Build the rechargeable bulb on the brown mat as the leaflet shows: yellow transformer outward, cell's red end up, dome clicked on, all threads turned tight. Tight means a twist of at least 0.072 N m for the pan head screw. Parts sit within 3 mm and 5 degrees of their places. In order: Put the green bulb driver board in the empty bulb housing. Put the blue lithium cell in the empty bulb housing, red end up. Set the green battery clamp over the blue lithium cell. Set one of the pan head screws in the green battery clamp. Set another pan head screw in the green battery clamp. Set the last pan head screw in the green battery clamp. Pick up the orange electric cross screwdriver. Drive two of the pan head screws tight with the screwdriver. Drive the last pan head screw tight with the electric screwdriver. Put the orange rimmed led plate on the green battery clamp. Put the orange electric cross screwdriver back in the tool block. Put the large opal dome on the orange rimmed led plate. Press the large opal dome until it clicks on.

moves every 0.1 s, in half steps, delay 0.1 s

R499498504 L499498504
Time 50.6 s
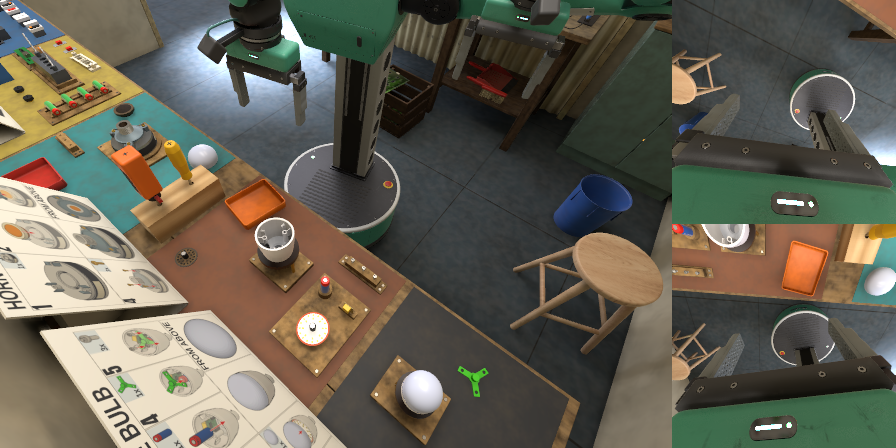C556 R476597377500600500409500542110e408554440 L573581380500600500409500542110e652553420

B501505500
B504517500
B508532500
B512544500
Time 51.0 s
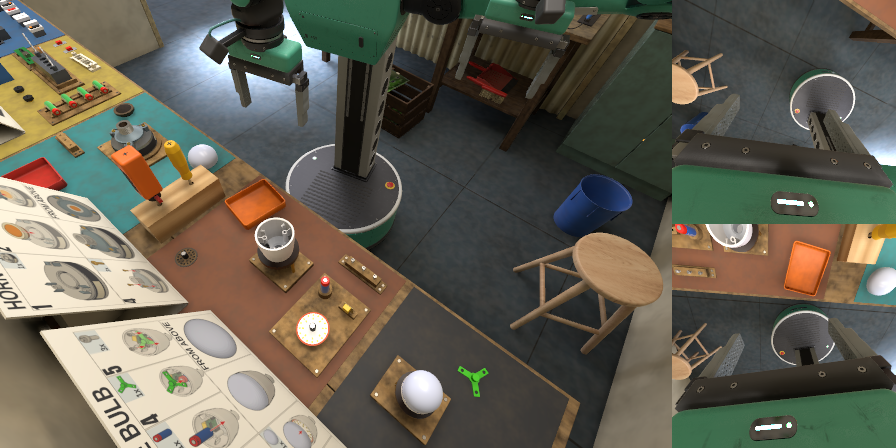C556 R477596376500600500409500542110e411554438 L574580379501600500409501542110e654553419

B513550500
B512547500
B509536500
B505520500
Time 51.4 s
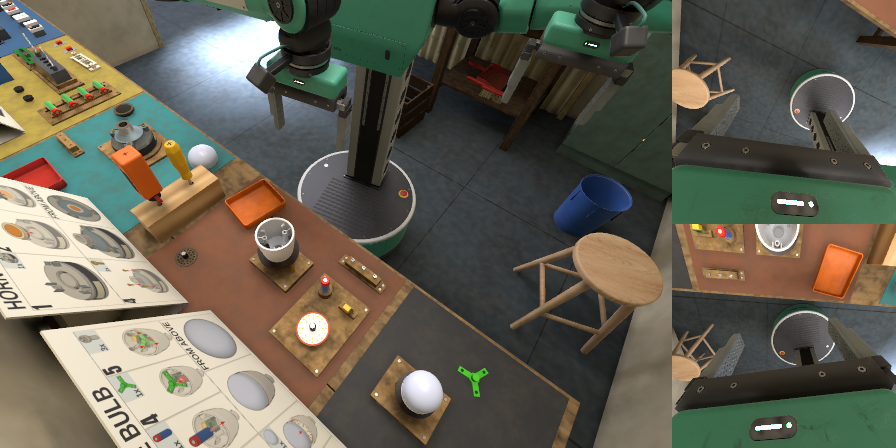C556 R496597360499600501409499541110e426554426 L593582364500600501409499542110e669553406

hold
hold
hold
hold
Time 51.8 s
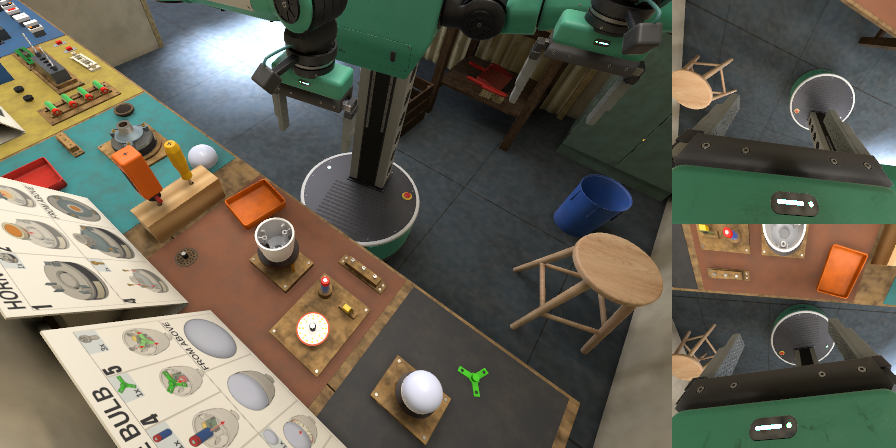C556 R497596360500600500409500542110e429554423 L593580363501600500409500542110e673552403

hold
hold
hold
R493498506500500500460 L494498504500500500460
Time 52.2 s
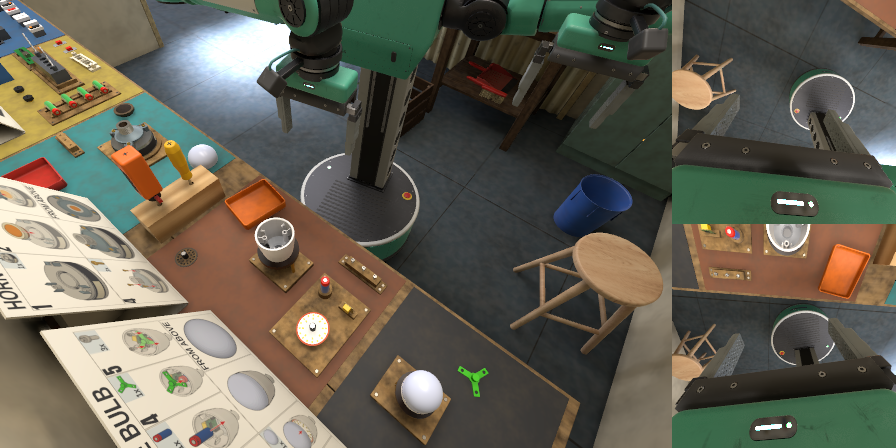C556 R498597359500600501409499541110e430554422 L595581362500600501409500542110e673553403

R483500504 L491506496500500500460
R467502502500502500500 L481516488500502500460e487500480
R436504503500506500500 L460530475500504500466e474494464
R408506504498508499500 L443544464501506498500e462490450
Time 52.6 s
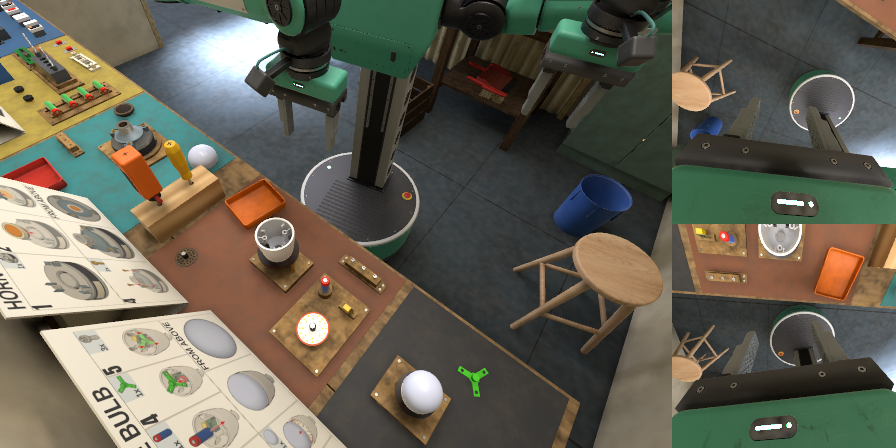C556 R494597359500600501409499542070e428555424 L592582361500600501410500543061e672552401

R390508506498510499500 L429554457501508498500
R386508506500510500500 L426558453500508500500
R386506506500508500500 L427558451500506500500
R386508506500508500500 L429558450500506500500
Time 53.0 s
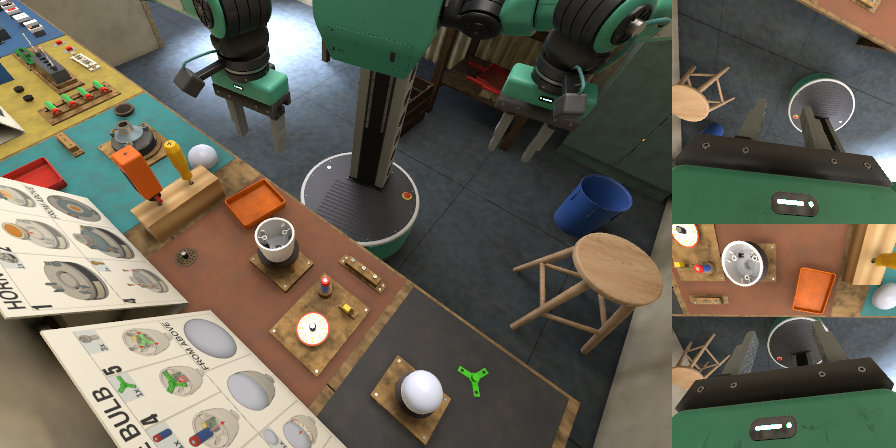C556 R470599360500600500412500548070e415557432 L577595351501600502412500548045e662548391

R384508505500510500500 L427560451498508499500e424476442
R384508505500510500500 L425560451498508499500e421478445
R384508505500510500500 L425558451500508500500e417490443
R384508505500510500500 L427558451499508502500e416496447
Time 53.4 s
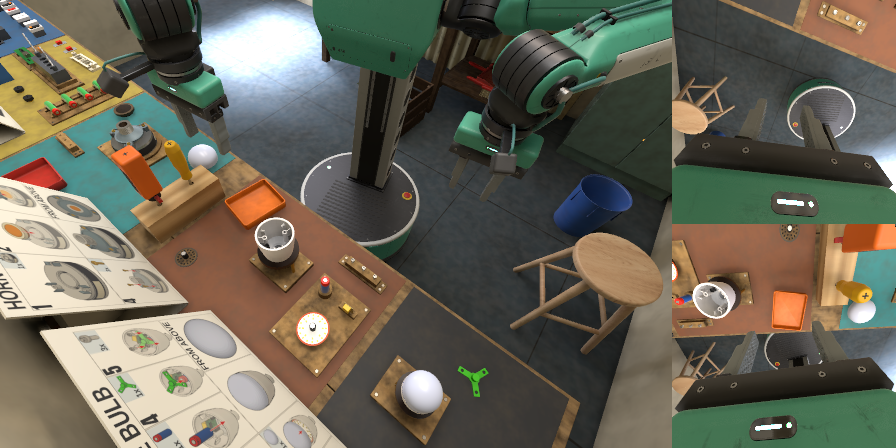C556 R446601360500600500416500554070e404560441 L562608340502600503415501552045e647543379

R384508505500510500500 L428560449499508502500
R386508506500508500500 L428558449498508499500
R390508506499508502500 L427558451498508499500
R399508505499508502500 L425560451500506500500
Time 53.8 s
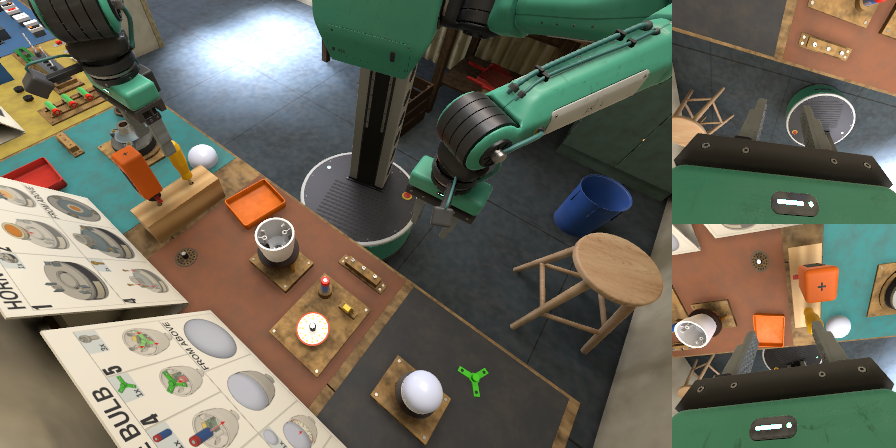C556 R422603361501600500420500559070e397562449 L547621330503600503418500557045e630544369

R425506504500506500500 L428560449500506500500e402526461
R451502504500504500500 L428558449500508500500
R477500504 L428558449497508501500
L428558449497508501500
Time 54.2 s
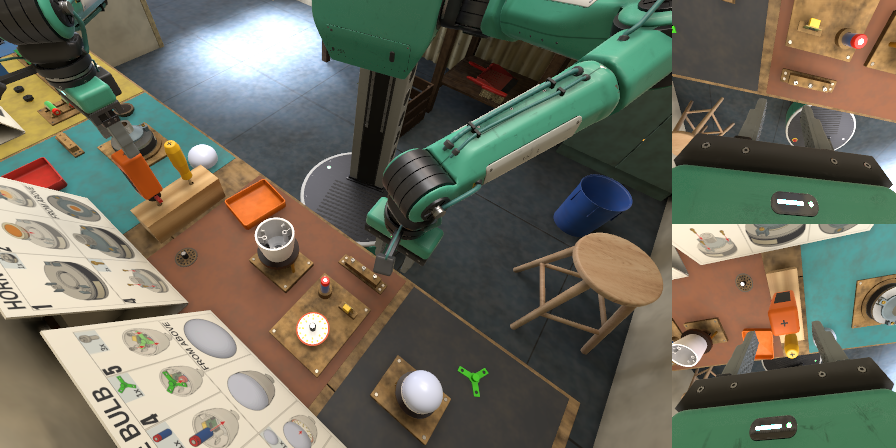C556 R408605361501600500422500563070e395563453 L532634319504600505421500561045e611549360

L431554451500508500500
L438548456500506500500e405548485
L453536466498504499500
L471520480
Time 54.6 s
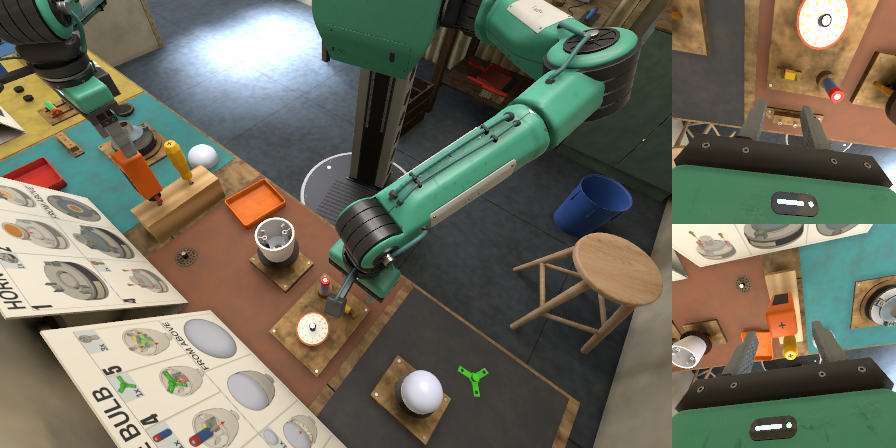C556 R407605361500600500422500563070e394563453 L518646310504600505424500565045e592560356

L488506491497502501500
hold
hold
L502498501
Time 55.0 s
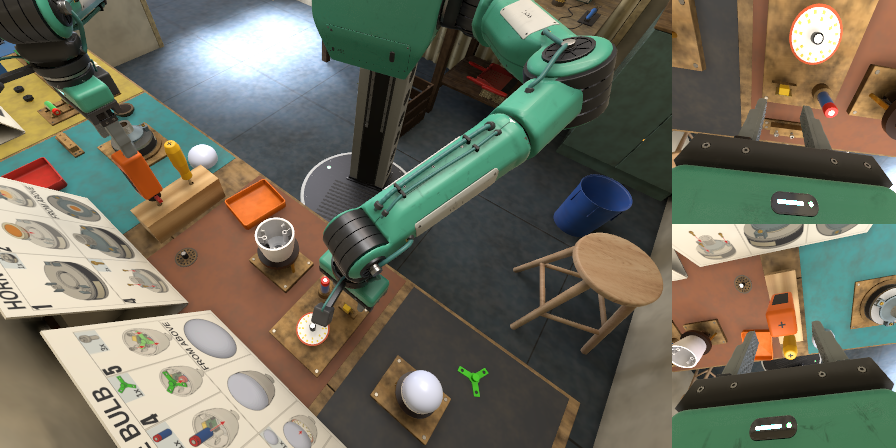C556 R408605362500600500422500563070e394563453 L515648308504600504425500566045e586562356

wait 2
R504496501
L503496503
R503496503
L504496501
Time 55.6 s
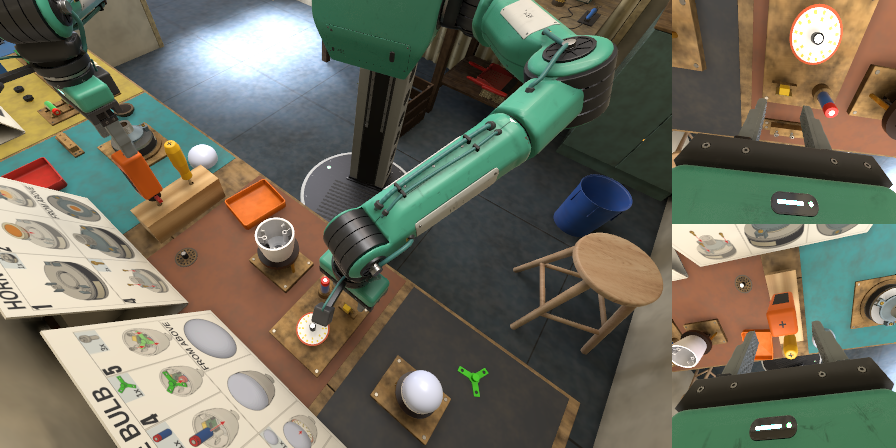C556 R408605361500600500422500563070e394563453 L515647308504600504425500566045e586562356

hold
hold
L500508500500496500500
L500520500502494501500
L500532500
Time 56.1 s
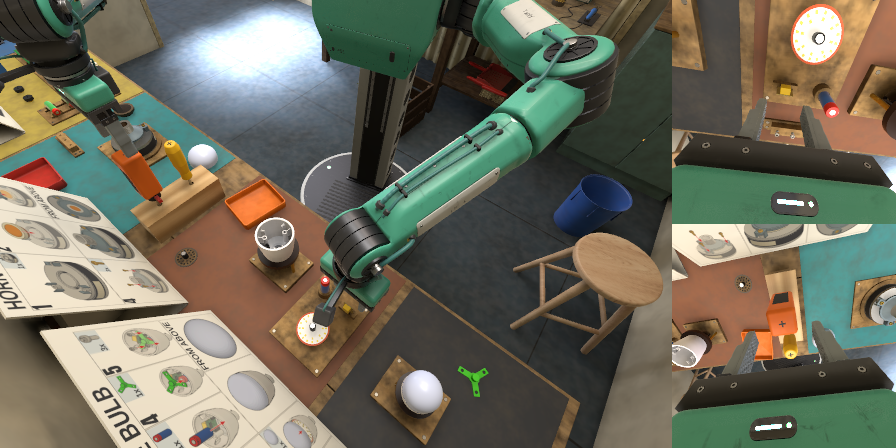C556 R408604362500600500422500563070e394563453 L515648308504600504424500565045e587562356

L502532501
L503522503
hold
L501498503
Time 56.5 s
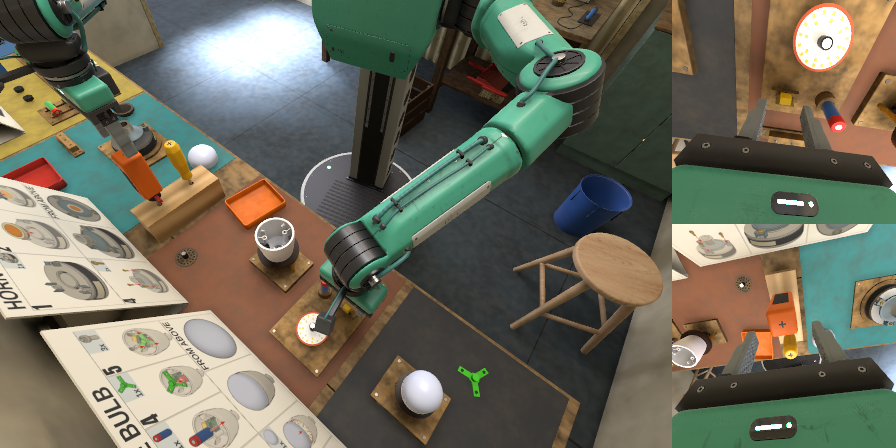C556 R408605361500600500422500563070e394563453 L515654307504600505423500564045e586567355

L501496503498500499460
L501498503500500500460
L501498503500500500466
hold
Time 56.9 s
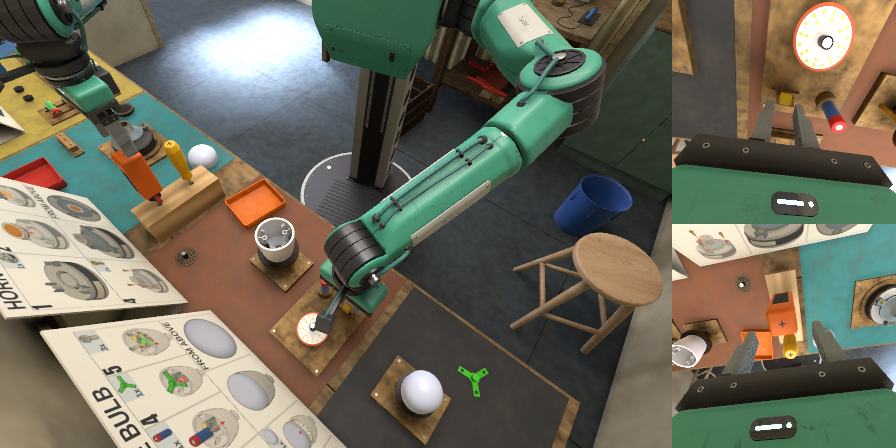C556 R408605362500600500422500563070e394563453 L515654307504600505423500564024e586566355

L501496503
L501484503
L499464502e494480504
L491434507
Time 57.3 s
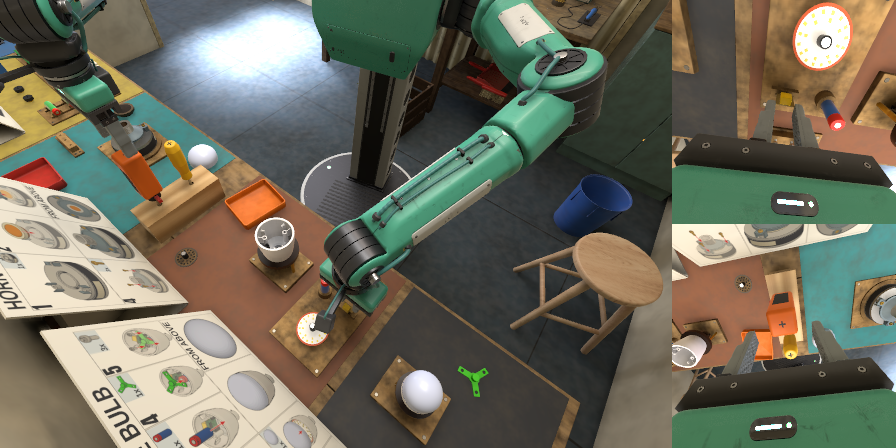C556 R408605361500600500422500563070e394563453 L515653307504600505423500564023e586566355

L479412515499500502500
L460406529
L444412538497500501500e466458510
L428422546497502501500e452460513
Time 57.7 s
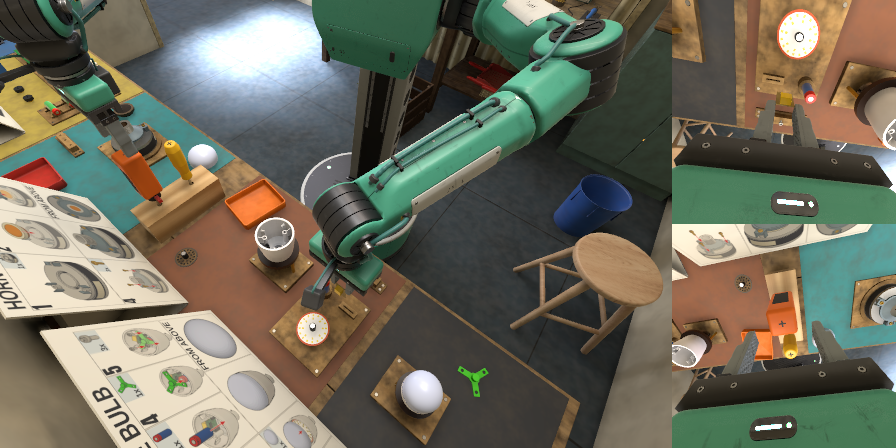C556 R408604362500600500422500563070e394563453 L509635311503600504423499564023e586557357

L419434552497502501500e443468514
L415446556499502504500e441478513
L413454556497502503500e436482515
L413470556497502503500e431492516
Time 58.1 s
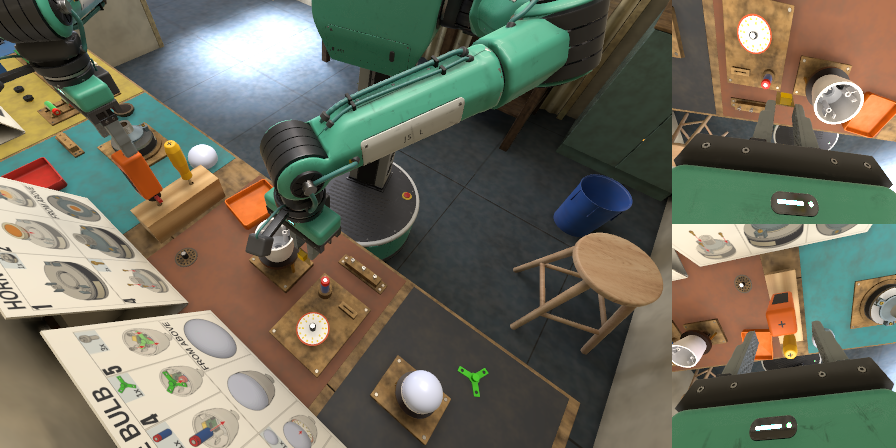C556 R408605362500600500422500563070e394563453 L492622322501600502424500564023e576549360

L418488555e431500517
L441504541499502502500
L465508523
L488508508499500502500
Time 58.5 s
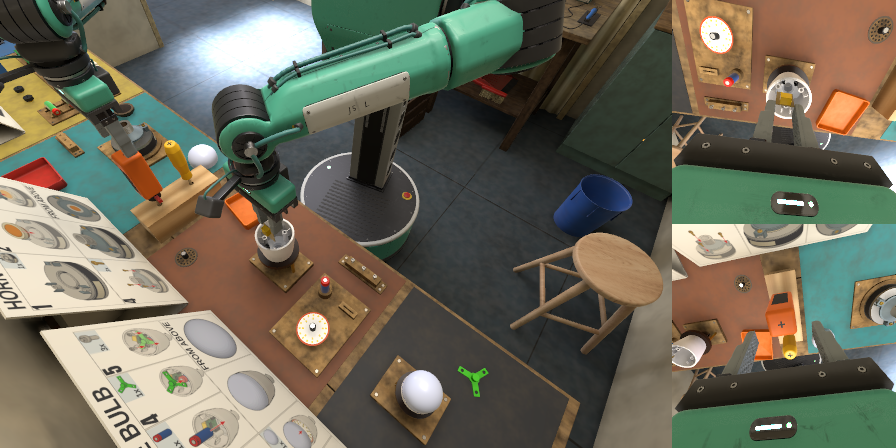C556 R407605362500600500422500563070e394563453 L477621331501600500425500566023e564547363

hold
hold
hold
L502504505499498502500
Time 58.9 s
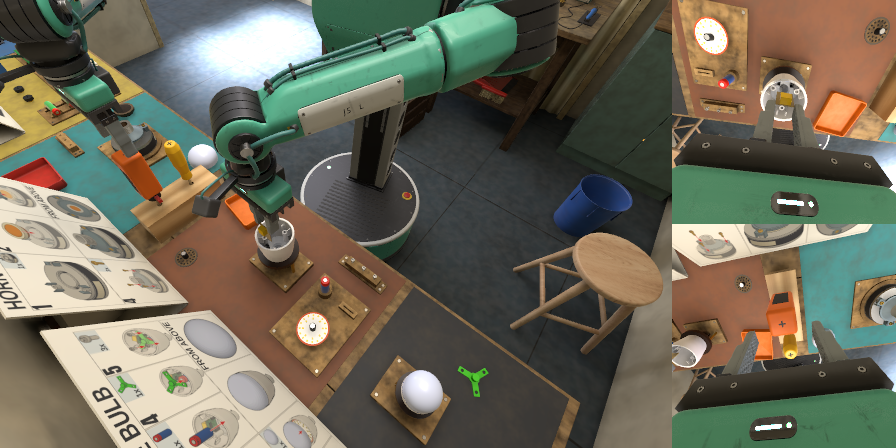C556 R408605362500600500422500563070e394563453 L476622331500600500424500565023e562548363

L503512508499496502500
L504530506
L503542503
L502542501
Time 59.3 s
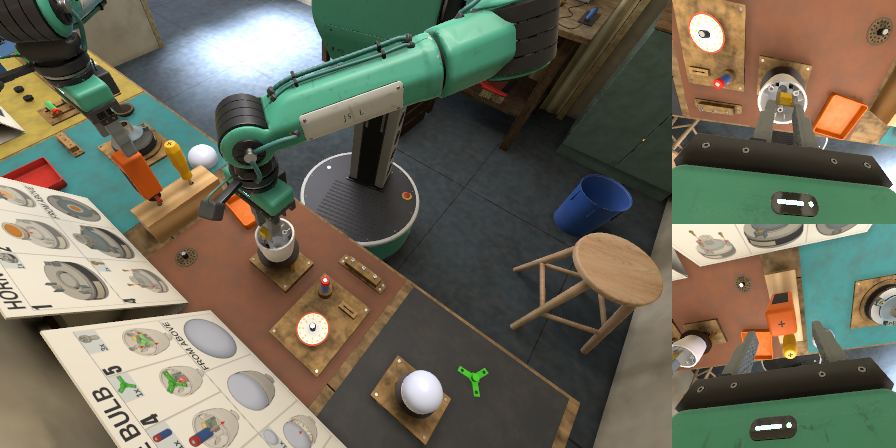C556 R408605362500600500422500563070e394563453 L476626332500600500423500564023e563549362

L502532501500500500500
L502524501e487516499
L503520503e489512500
L504512501
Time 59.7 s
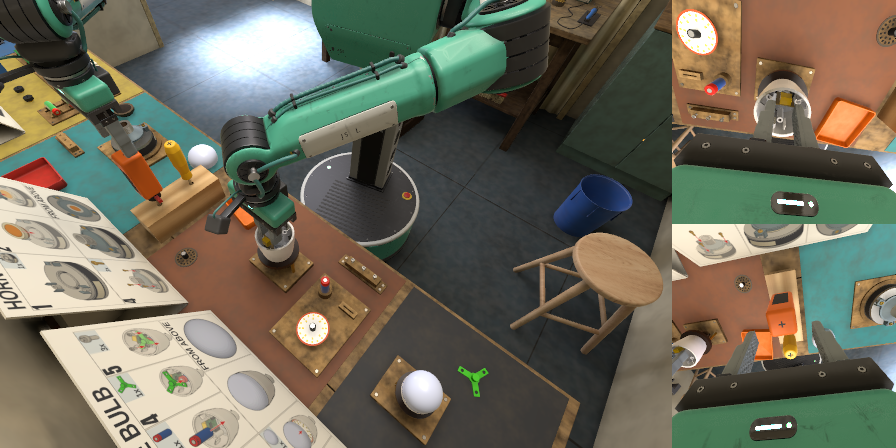C556 R408605362500600500422500563070e394563453 L476633332500600500423500564023e562553362

hold
L502498501
hold
hold
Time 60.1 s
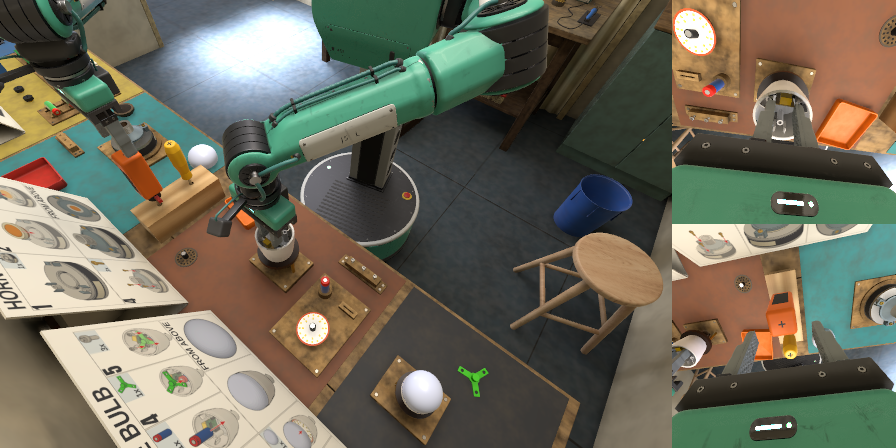C556 R408605362500600500422500563070e394563453 L476634332500600500423500564023e562554362

hold
L504498501500500500510
L504498501500500500505
hold
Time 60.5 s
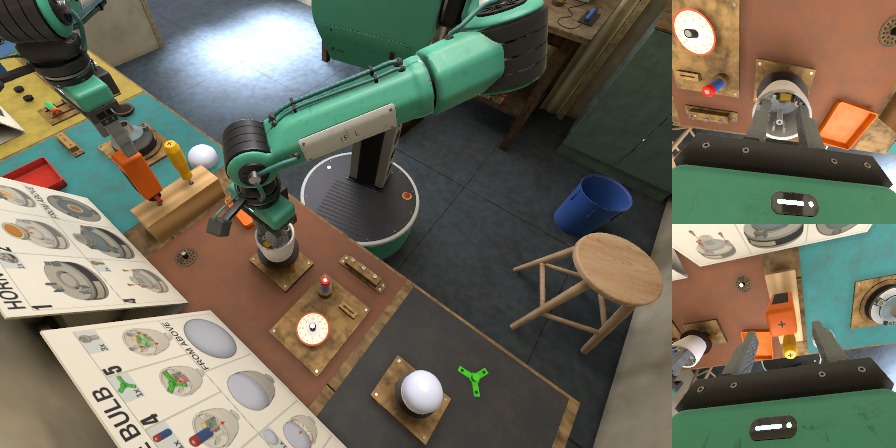C556 R408605362500600500422500563070e394563453 L476634332500600500423500564033e562554362

hold
L502490501
L502474501
L515460495
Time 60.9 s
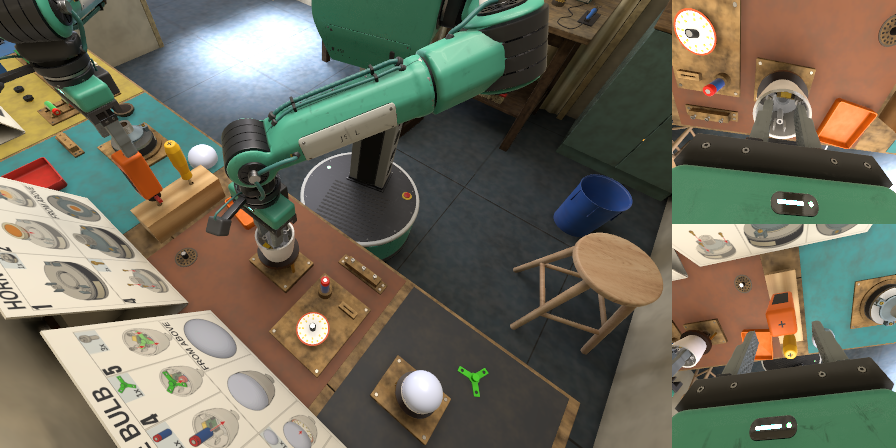C556 R408605362500600500422500563070e394563453 L476634332500600500423500564028e562554362

L536456486
L562468475500500500512e544484492
L578494467e556494488
L586522463e562510486
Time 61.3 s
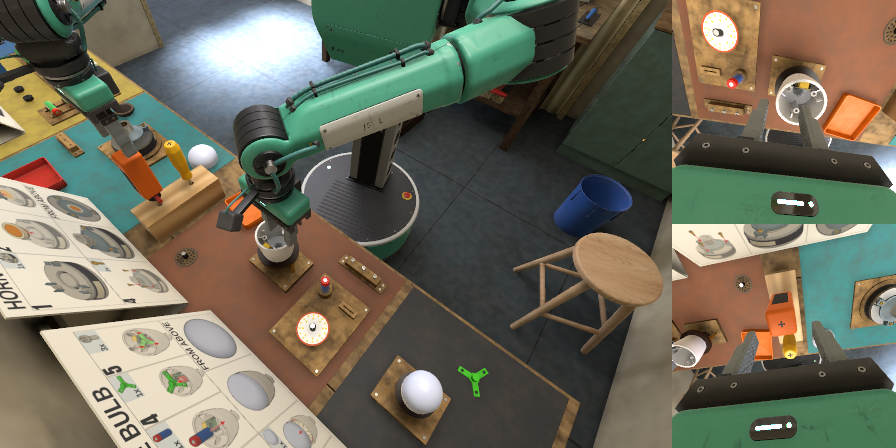C556 R408605362500600500422500563070e394563453 L482626329500600500423500564040e568549361

L583540464e557520486
L573552469
L558560474
L542556482
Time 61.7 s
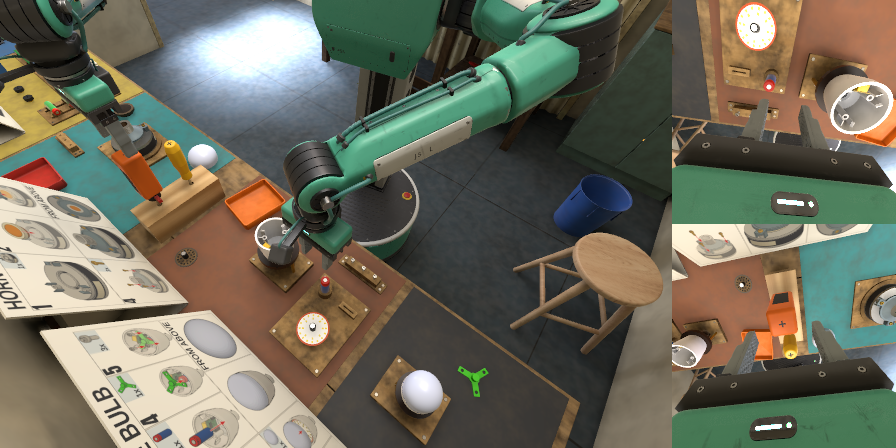C556 R408605362500600500422500563070e394563453 L500635321500600500423500564040e581552358

L525536491
L516518498
L506506500
hold
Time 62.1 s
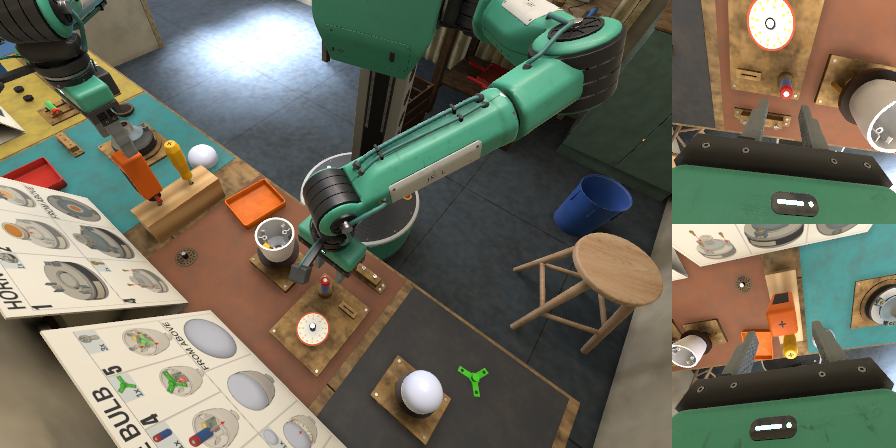C556 R408605362500600500422500563070e394563453 L505642319500600500423500564040e585557357

hold
hold
L495510496
L490522492
L491532494
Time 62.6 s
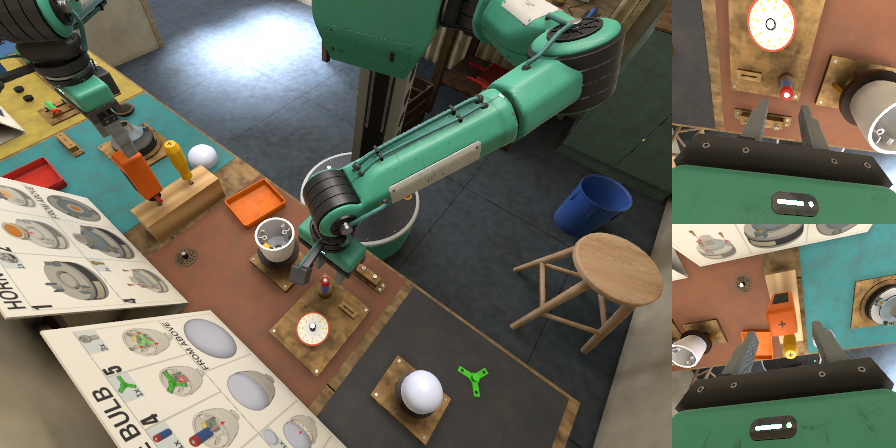C556 R408605362500600500422500563070e394563453 L505643319500600500423500564040e585558357

L496530499e481518499
L502518501
hold
L501500503
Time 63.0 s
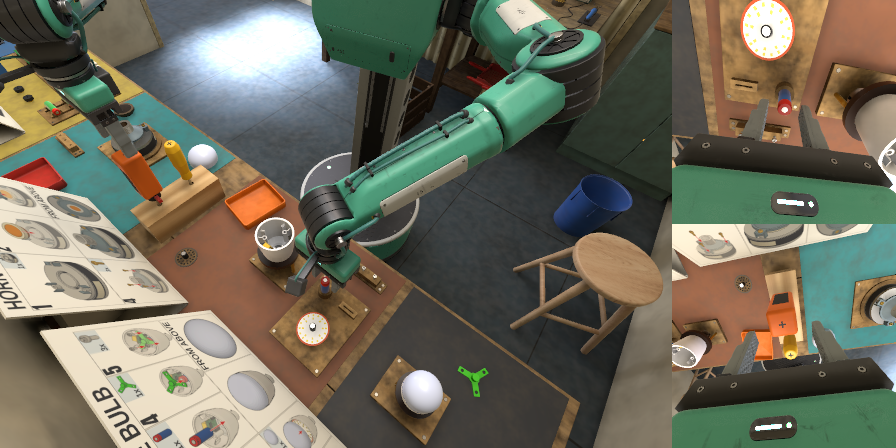C556 R408605361500600500422500563070e394563453 L503649317500600500423500564040e582561356

L501500503500500500460
hold
hold
hold
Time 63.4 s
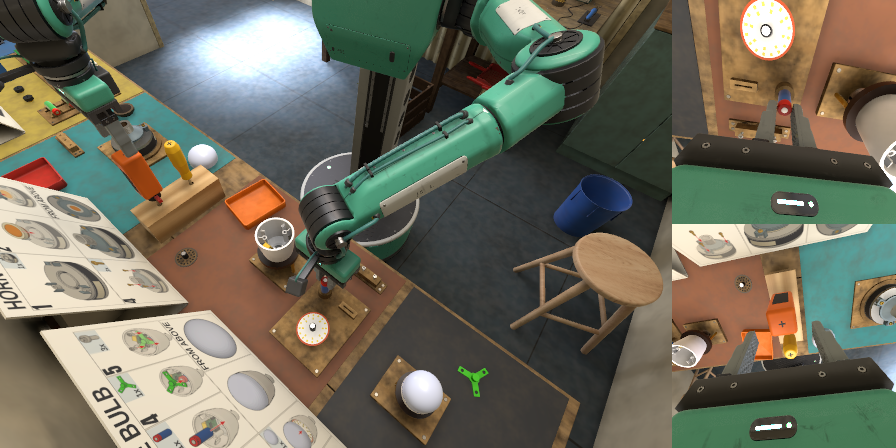C556 R408605362500600500422500563070e394563453 L503650317500600500423500564017e582561356

L501496503
L501490503
L502482501
L502466501
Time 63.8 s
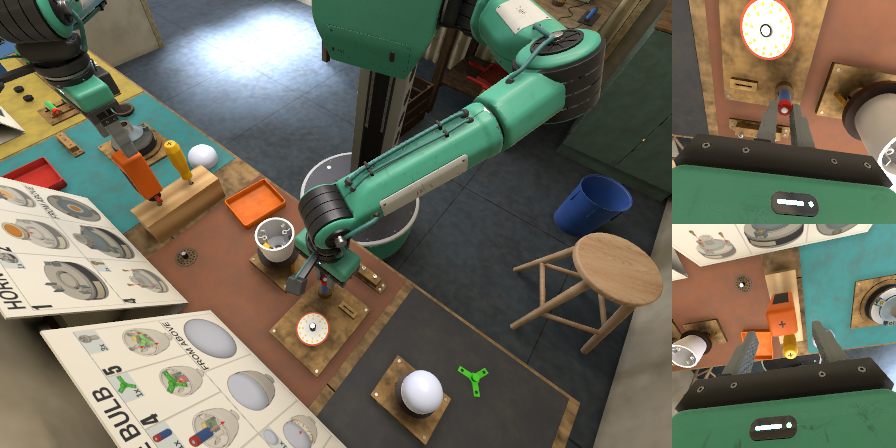C556 R408605362500600500422500563070e394563453 L503649317500600500423500564017e582561356

L501452503
L492428510
L481412516e487458510
L468402526e475450514
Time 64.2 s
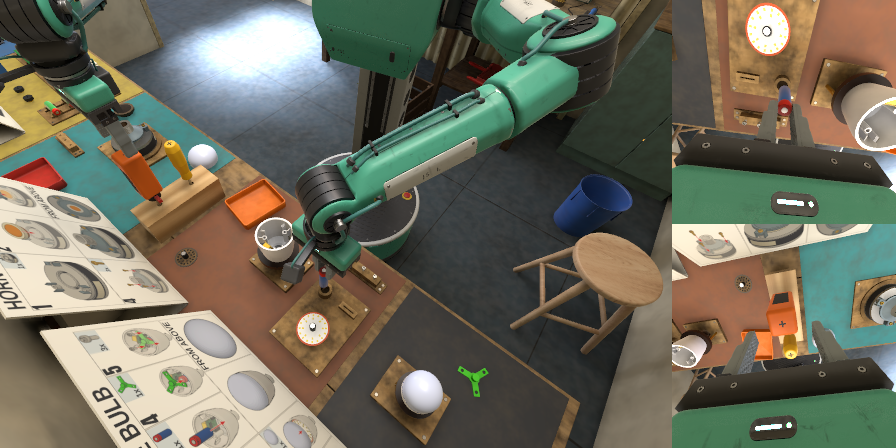C556 R408605362500600500422500563070e394563453 L502637318500600500423500564017e583556357

L456406534
L444416542
L436428546
L430454552e439482517
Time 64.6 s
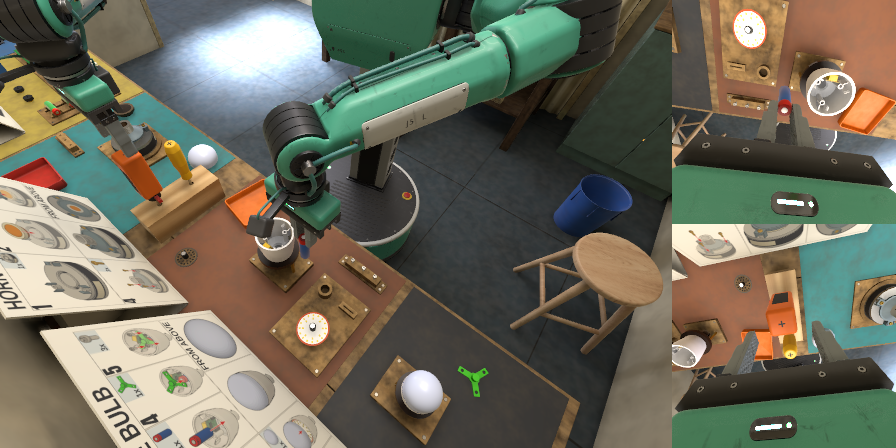C556 R408605362500600500422500563070e394563453 L494621324500600500423500564017e578546360

L429480553e435490517
L447500541
L471508525
L492510510
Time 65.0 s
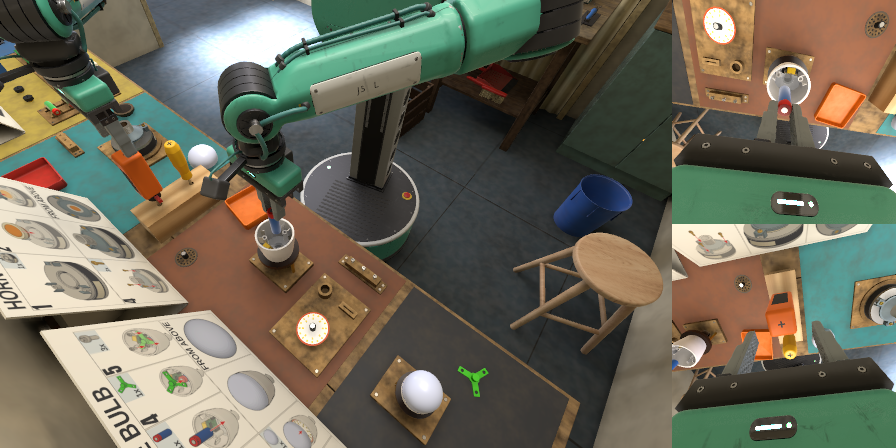C556 R407605362500600500422500563070e394563453 L479616334501600500423500564017e567543363

L501504503
hold
hold
L504508501
L504524501
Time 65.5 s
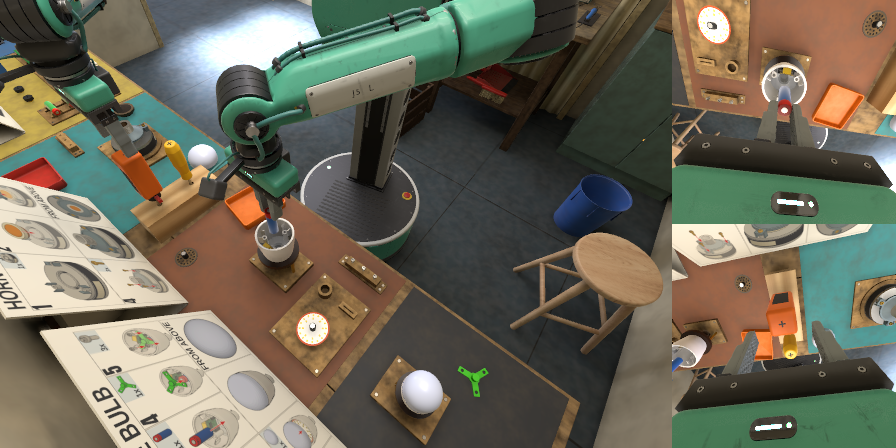C556 R408605362500600500422500563070e394563453 L478617335500600500423500564017e566544363

L503550499
L503570499
L502578501e486540492
L502570501
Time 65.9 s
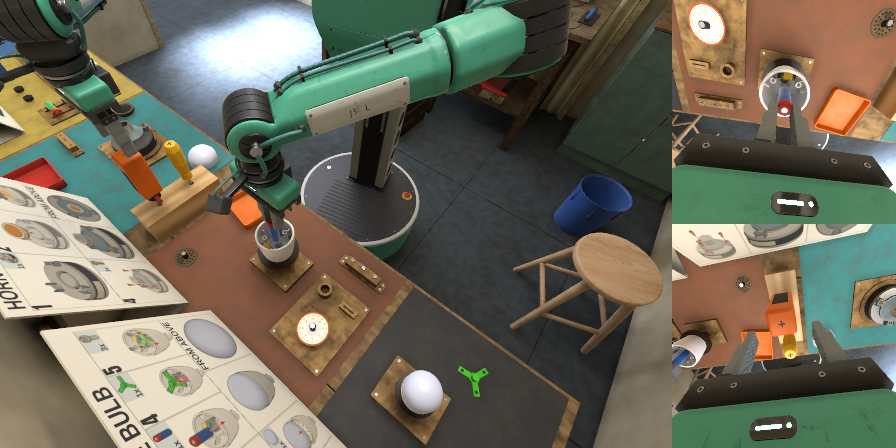C556 R408605362500600500422500563070e394563453 L478626335500600500423500564017e565549362

L503552503
L503534503
L502524501
L502520501
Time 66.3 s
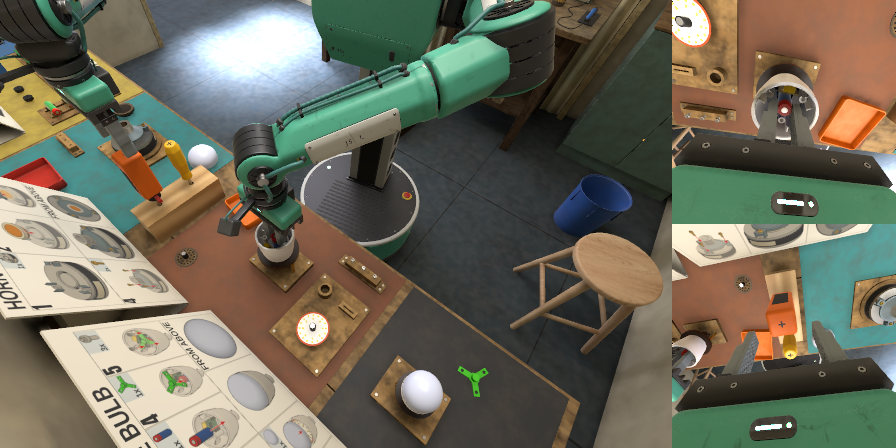C556 R408605362500600500422500563070e394563453 L478639335500600500423500564017e564555361

hold
hold
hold
L502500501500498500510
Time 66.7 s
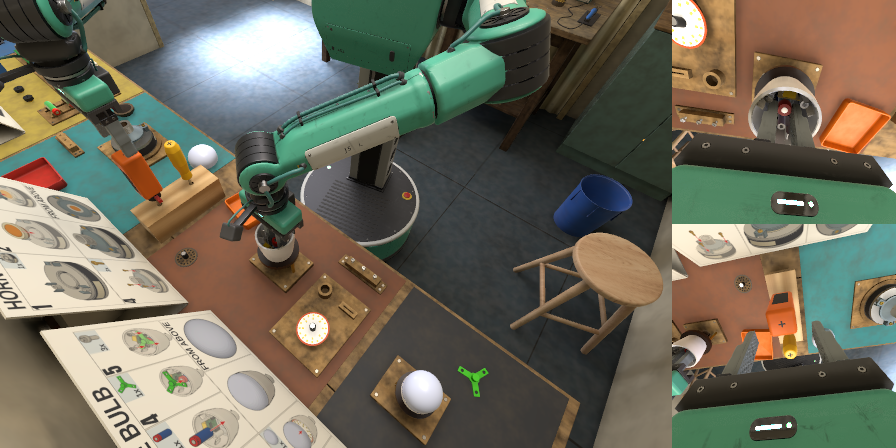C556 R408605362500600500422500563070e394563453 L478641335500600500423500564017e563556360

L502500501500498500505
hold
hold
L503490503
L503476503
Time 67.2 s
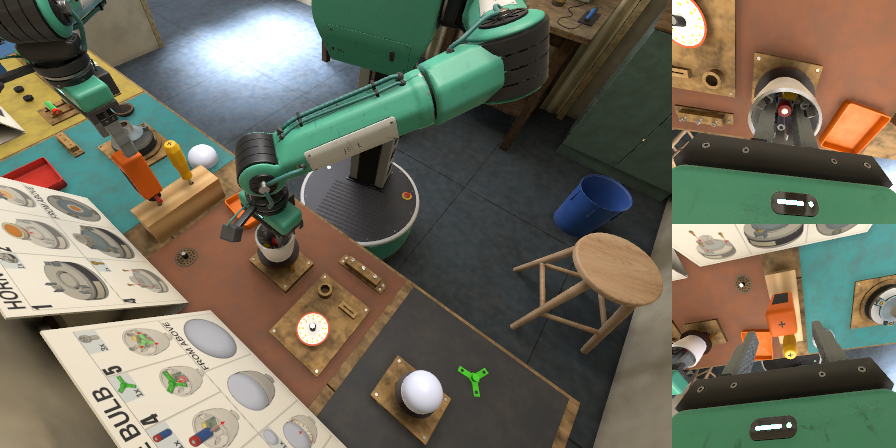C556 R408605362500600500422500563070e394563453 L478642335500600500423500563022e563557360

L504458501e500482504
L502438501e503472508
L516432493500502500500e513470505
L540440480e533476498
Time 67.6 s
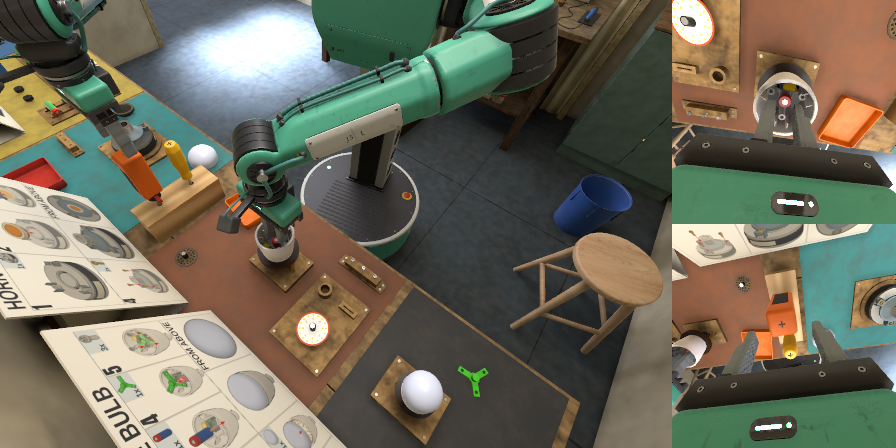C556 R408605362500600500422500563070e394563453 L478634335500600500423500563022e564552361

L567464462500504500540e553490491
L585490448500504500540e565504487
L597508442500504500536e568512486
L598514442500506500500e567514488
